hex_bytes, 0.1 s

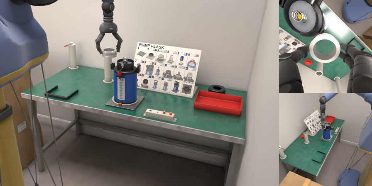R -182 509 1701, -1 100 1, -97 0 -26, 88, tips 0 -59 177, 15 52 178, -15 52 178. Base. Camera 846, 1 43 90, 100 -2 0

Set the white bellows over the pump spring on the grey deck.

8C374A788800800800841800800800800800800800800800800800800
